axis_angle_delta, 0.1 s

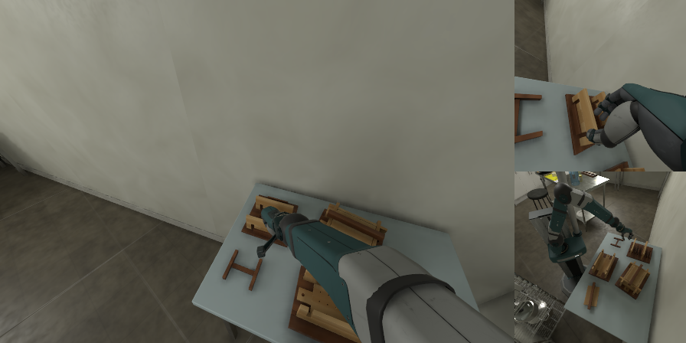R 175 560 1028, 13 8 -99, 7 99 9, 29, tips 15 25 124, 22 69 125, 4 68 125. Base. Head 65 41. Camera -24 249 1609, 32 68 -66, 90 -43 0

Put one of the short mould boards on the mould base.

position: 0.4 1.2 -0.1; rotation: 0.16 0.63 -0.76 8.6; gripper: 2.9; thumb: 0.0 0.0 0.0; index: 0.0 0.0 0.0; middle: 0.0 0.0 0.0
base: 0.0 0.0 0.0
